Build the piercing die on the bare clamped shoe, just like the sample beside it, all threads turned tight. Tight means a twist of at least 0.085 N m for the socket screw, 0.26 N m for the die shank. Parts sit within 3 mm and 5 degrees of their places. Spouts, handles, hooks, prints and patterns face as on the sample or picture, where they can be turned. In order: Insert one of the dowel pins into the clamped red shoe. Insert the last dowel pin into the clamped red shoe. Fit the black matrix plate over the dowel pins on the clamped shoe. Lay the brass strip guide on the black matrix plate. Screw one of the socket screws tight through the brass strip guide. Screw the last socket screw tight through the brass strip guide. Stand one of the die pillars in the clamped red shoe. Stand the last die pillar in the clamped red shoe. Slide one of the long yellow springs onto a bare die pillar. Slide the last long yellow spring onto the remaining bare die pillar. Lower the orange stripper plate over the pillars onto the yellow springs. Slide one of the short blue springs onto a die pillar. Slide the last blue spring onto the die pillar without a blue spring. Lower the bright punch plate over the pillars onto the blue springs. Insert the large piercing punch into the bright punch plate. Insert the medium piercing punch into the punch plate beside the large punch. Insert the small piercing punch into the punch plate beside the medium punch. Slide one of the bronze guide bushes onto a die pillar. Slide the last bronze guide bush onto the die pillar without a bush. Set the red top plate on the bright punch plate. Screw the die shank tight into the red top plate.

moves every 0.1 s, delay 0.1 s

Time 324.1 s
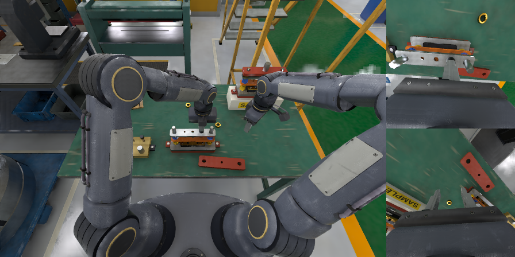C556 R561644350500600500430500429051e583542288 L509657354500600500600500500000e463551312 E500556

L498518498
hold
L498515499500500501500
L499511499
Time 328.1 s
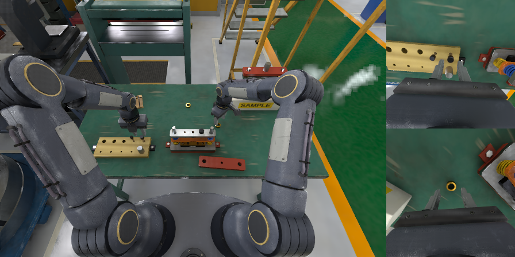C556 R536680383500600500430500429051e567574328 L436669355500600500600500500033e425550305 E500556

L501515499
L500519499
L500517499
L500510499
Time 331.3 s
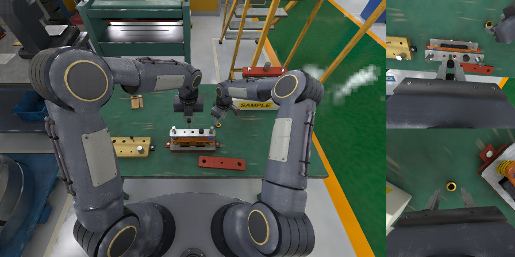C556 R535680383500600500430500429051e566574328 L497642355500600500600500500017e452544303 E500556

L505508496
hold
hold
hold
hold
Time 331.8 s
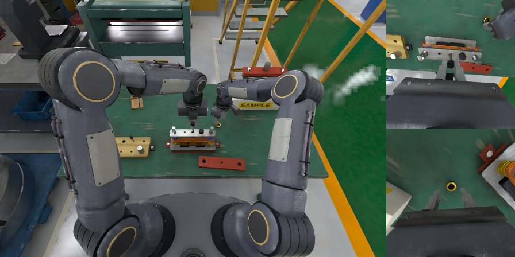C556 R536680383500600500430500429051e566574328 L500645353500600500600500500017e454545304 E500556

hold
hold
L499500499
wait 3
L499502498
L499506498
L500509499
L500509499
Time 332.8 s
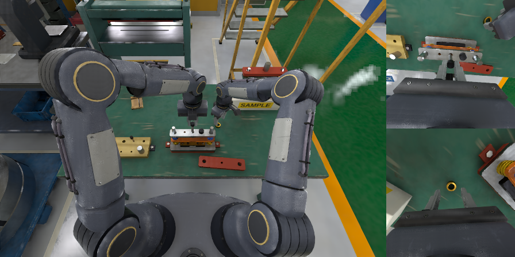C556 R536680383500600500430500429051e566574328 L499646353500600500600500500017e454545304 E500556

L500508499
L499509499
hold
hold
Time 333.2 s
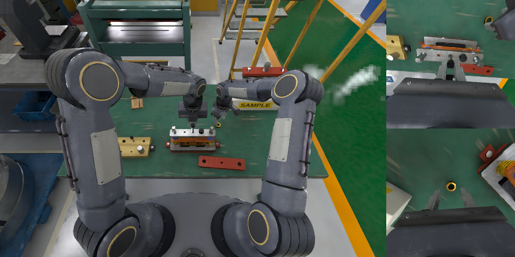C556 R536680383500600500430500429051e566574328 L500648353500600500600500500017e455546306 E500556

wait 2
L499503499
L499501499500500500511
hold
L499500498
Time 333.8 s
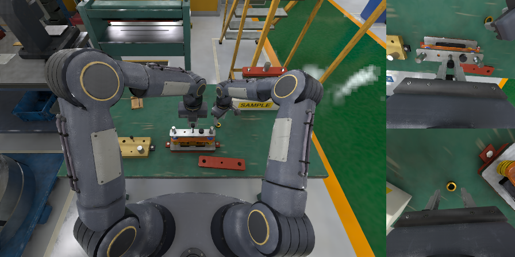C556 R536680383500600500430500429051e566574328 L500648353500600500600500500017e455546306 E500556

hold
L499498499
L499494499
L499490499
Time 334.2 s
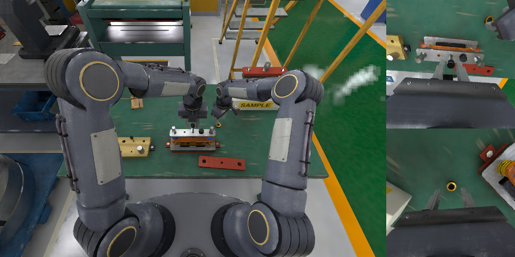C556 R536680383500600500430500429051e566574328 L499648353500600500600500500028e455546305 E500556

L500488499
L500490499
hold
hold
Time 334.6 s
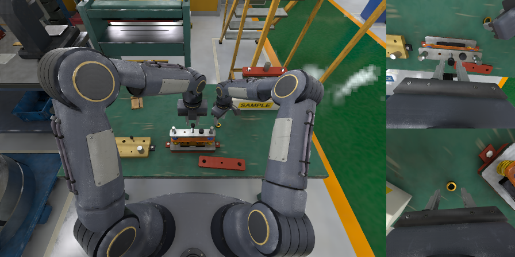C556 R536680383500600500430500429051e566574328 L499644353500600500600500500028e454544304 E500556

hold
L500500499500500500472
hold
hold
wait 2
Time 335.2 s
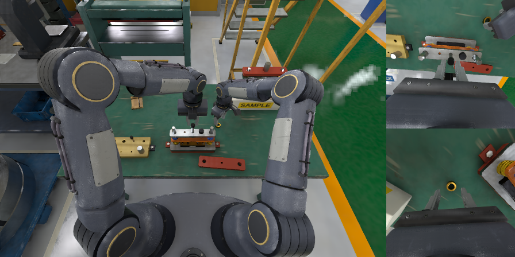C556 R536680383500600500430500429051e566574328 L499644353500600500600500500015e454545304 E500556

hold
L499501499
L499505499
L499509498
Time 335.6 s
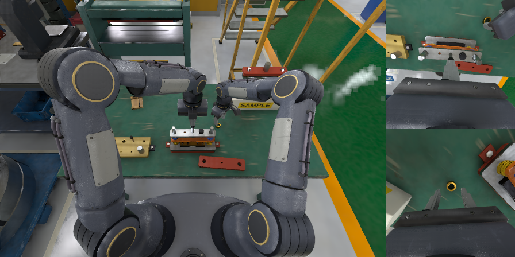C556 R536680383500600500430500429051e566574328 L499645353500600500600500500000e454545304 E500556

L499511498
L499516498
L499524498
L499529499
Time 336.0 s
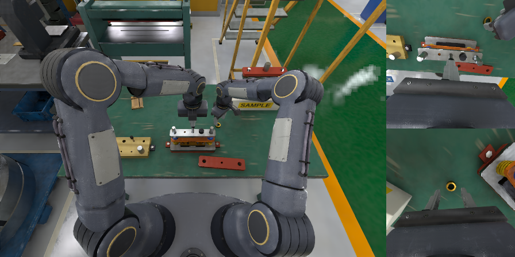C556 R536680383500600500430501429051e566574329 L500647354500600501600500500000e455545305 E500556

L499530498
L499528498
L499525498
L499520498
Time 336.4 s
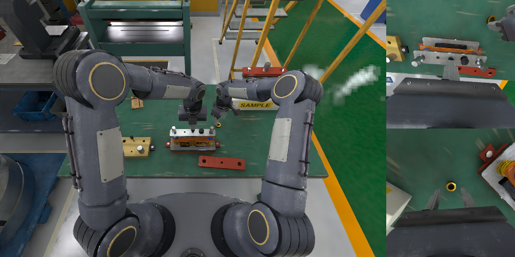C556 R536680384500600500430500429051e566575329 L499655354500600500600500500000e457548309 E500556

L499517498
L499515498
L499515498
hold
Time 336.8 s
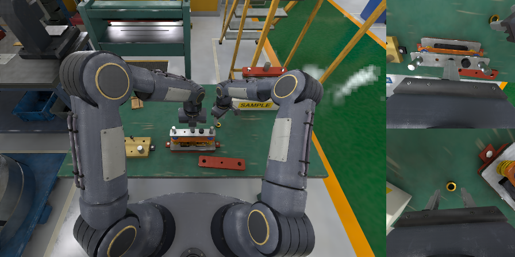C556 R536680384500600500430500429051e566575329 L499657354500600500600500500000e458549310 E500556

L499513498
L499511498
L500508498
L500505498
L500501498
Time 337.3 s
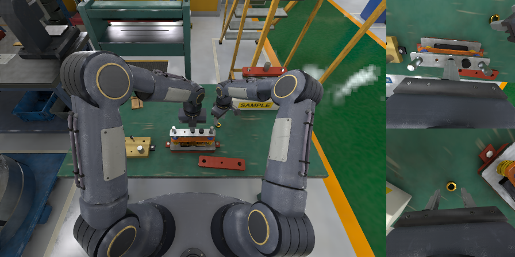C556 R536680384500600500430500429051e566575329 L499657354500600500600500500000e458549310 E500556

L500500498
hold
hold
hold
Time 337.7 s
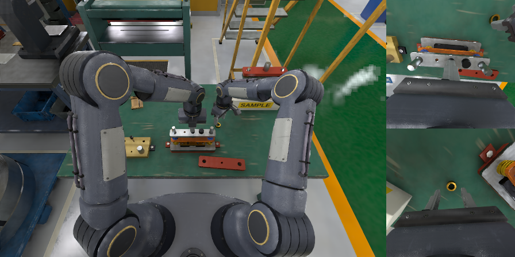C556 R536680383500600500430500429051e566574328 L499657353500600500600500500000e457549309 E500556

hold
L497494500
L492490502
L479490509
L466495516
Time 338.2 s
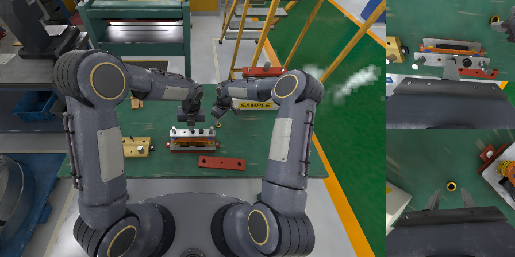C556 R535680383500600500430500429051e566574328 L496655355500600500600500500000e454548308 E500556

L454500521
L451504521
L447506519
L446507516
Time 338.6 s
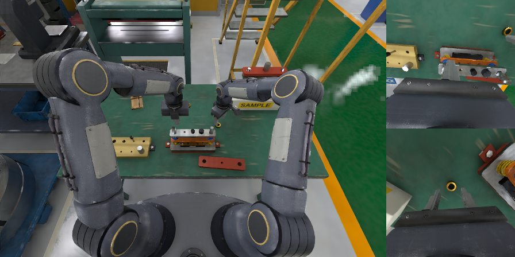C556 R536680383500600500430500429051e566574328 L476656363500600500600500500000e444549309 E500556

L445507509
L444507503500500500529e470504498
L444507495e469502494
L445507490
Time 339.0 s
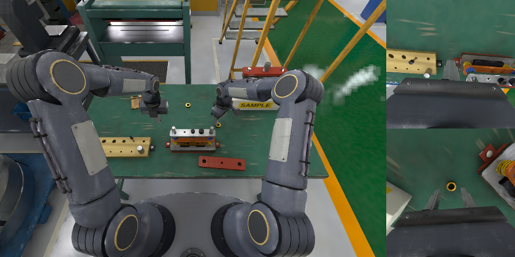C556 R536680383500600500430500429051e567574328 L453659365501600500600499500000e432550308 E500556

L446507484
L447508480
L450512478
L456515481
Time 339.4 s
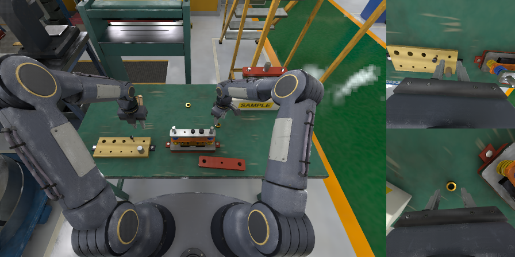C556 R536680383500600500430500429051e567574328 L434662359501600500600499500029e424549304 E500556

L469517486
L485516492
L496510496
L499503499
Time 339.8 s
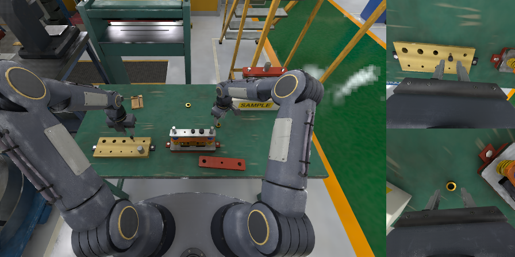C556 R536680383500600500430500429051e567574328 L423669355500600500600500500029e418551302 E500556

hold
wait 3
L502499499
hold
hold
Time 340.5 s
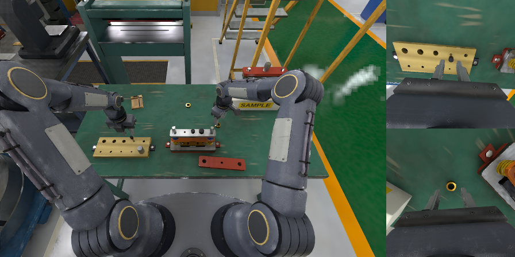C556 R536680383500600500430500429051e567574328 L423669355500600500600500500029e418552303 E500556

hold
L501507499
L501515499
L501519499
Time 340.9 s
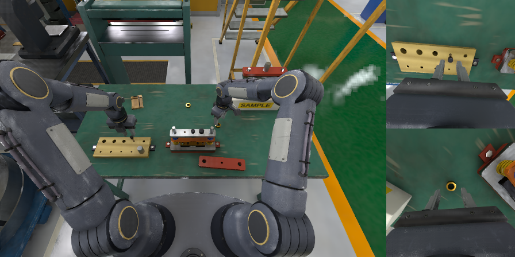C556 R536680383500600500430501429051e567574328 L423671355500600500600500500029e418552304 E500556

L501517499
L500510499
hold
L500499499
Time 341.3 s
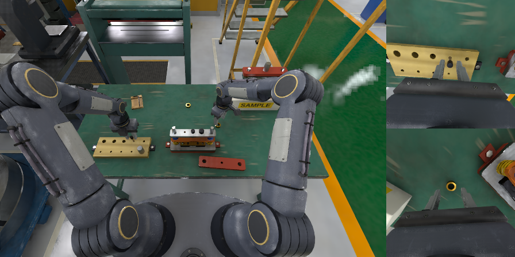C556 R536680383500600500430500429051e567574328 L423677355500600500600500500029e418556308 E500556

L501499499500500500471
L501499499
hold
hold
hold
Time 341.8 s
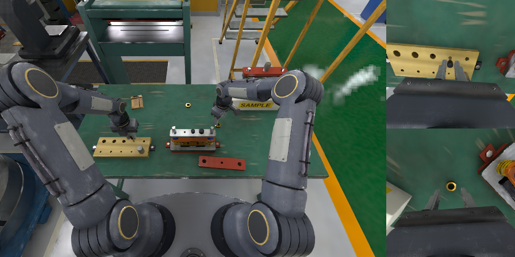C556 R536680383500600500430500429051e567574328 L423677355500600500600500500014e418556308 E500556

hold
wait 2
L500492499
L501484499
L504478501
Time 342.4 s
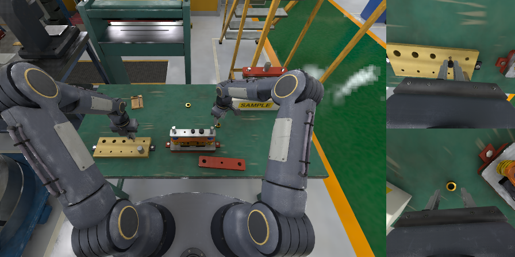C556 R536680383500600500430500429051e567574328 L423676354500600500600500500013e418555307 E500556

L509476503
L521475509
L532476514
L540478518
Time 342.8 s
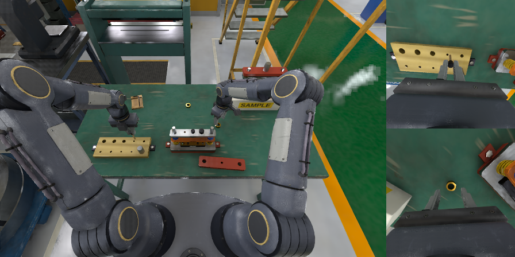C556 R536680383500600500430501429051e567574328 L427667357500600500600500500013e420551303 E500556

L543480518
L546479517
L547479512
L549479506
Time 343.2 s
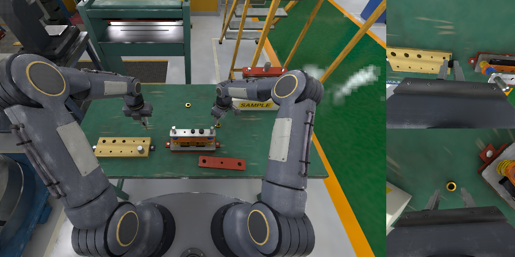C556 R536680383500600500430500429051e567574328 L447657365500600499600500500013e431549306 E500556

L550478500
L550478493
L548479487
L546480481
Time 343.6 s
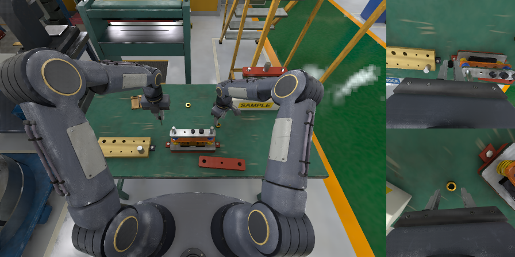C556 R536680383500600500430500429051e566574328 L464650365500600500600500500013e437547305 E500556

L544482478
L541488477500500500500
L538494478
L526503484
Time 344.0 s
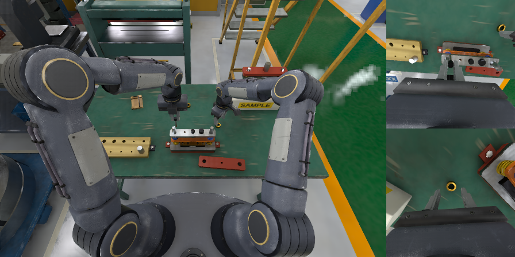C556 R536680383500600500430500429051e566574328 L483643357500600500600500500013e445543302 E500556

L513508492
L504507497
Le498503504
hold
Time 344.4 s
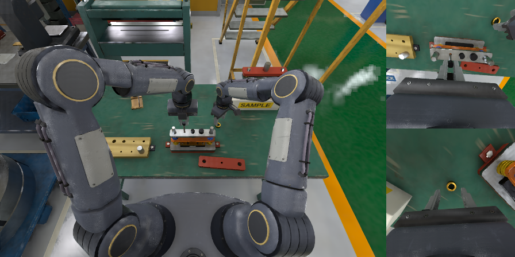C556 R536680383500600500430500429051e566574328 L490645353500600500600500500013e448543302 E500556

hold
L499503499
L500506499
L500509499
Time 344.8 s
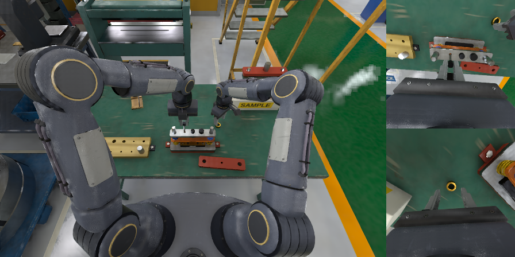C556 R536680383500600500430500429051e566574328 L490645353500600500600500500013e448544302 E500556

L500509499
L500508499
L500509499
hold
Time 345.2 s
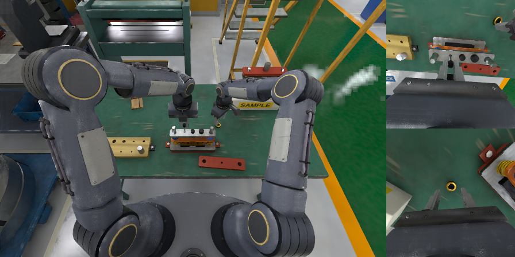C556 R536680383500600500430500429051e566574328 L490648353500600500600500500013e449544304 E500556

L499508499
hold
hold
L499504498
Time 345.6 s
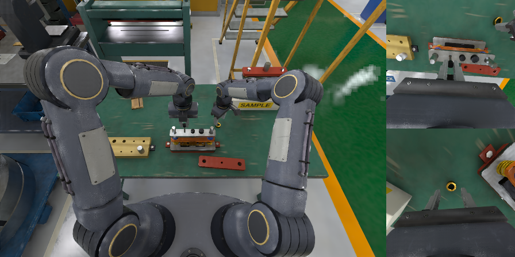C556 R536680383500600500430500429051e566574329 L490648354500600500600500500013e449545305 E500556

L499501498500500500511
hold
L500500498
hold
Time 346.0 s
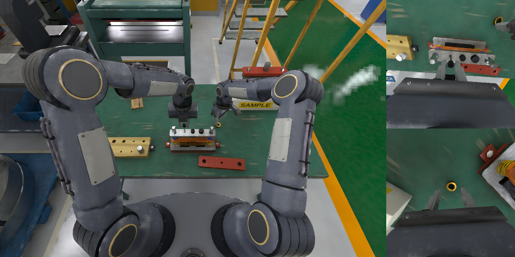C556 R536680383500600500430500429051e566574328 L490649353500600500600500500024e449545304 E500556

L500498499
L500494499
L500490499
L500487499
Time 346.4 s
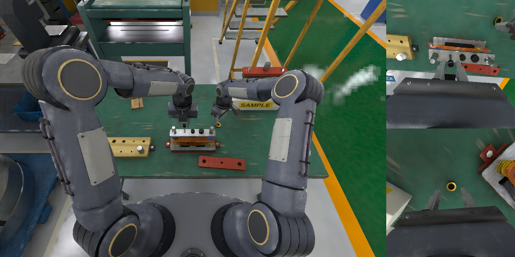C556 R536680383500600500430500429051e566574328 L490647353500600500600500500024e449544304 E500556

L499489499
hold
hold
hold
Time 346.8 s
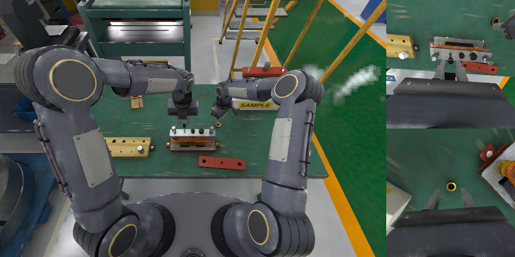C556 R536680383500600500430500429051e566574328 L490644353500600500600500500024e448543302 E500556

L499500499500500500476
hold
hold
hold
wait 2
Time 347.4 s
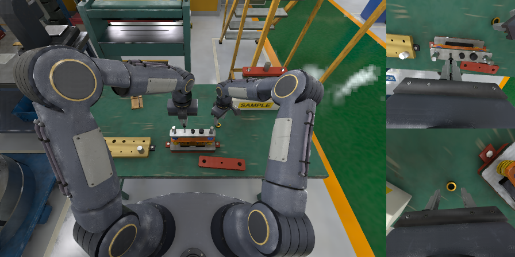C556 R536680383500600500430500429051e566574328 L490644353500600500600500500000e448543302 E500556

L500502499
L500505499
L500509499
L500512499
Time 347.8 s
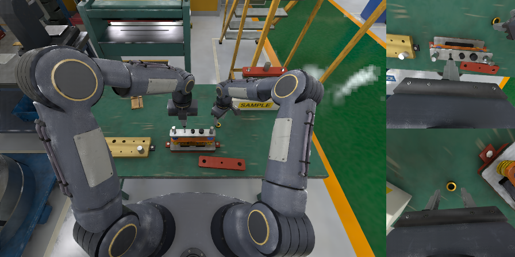C556 R536680383500600500430500429051e566574328 L490645353500600500600500500000e448544302 E500556

L499517498
L499525498
L498531498
L498535498
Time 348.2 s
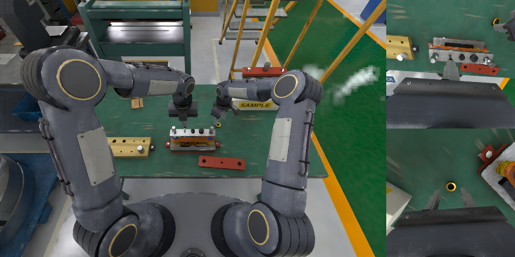C556 R536680384500600500430501429051e566575329 L490648354500600501600500500000e449544305 E500556

L498534497
L499530497
L499525497
L500521498
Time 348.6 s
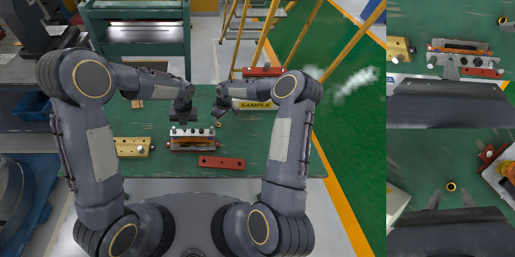C556 R536680384500600500430500429051e566575329 L490655354500600500600500500000e451547308 E500556

L500519498
L500518498
L500517498
L500516498
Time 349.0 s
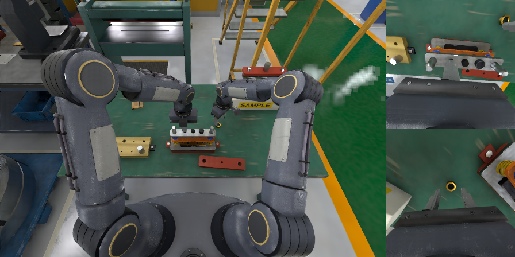C556 R536680384500600500430501429051e566575329 L490657354500600500600500500000e451548309 E500556

L500514498
L500510499
L500506499
L500502499
L501500499
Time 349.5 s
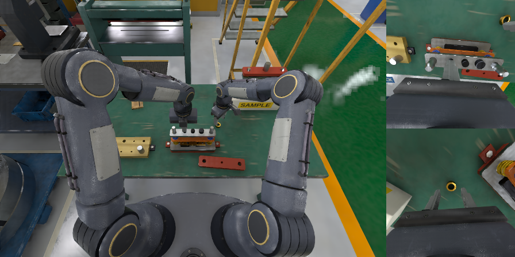C556 R536680384500600500430500429051e566575328 L490657353500600499600500500000e451548308 E500556

hold
hold
hold
hold
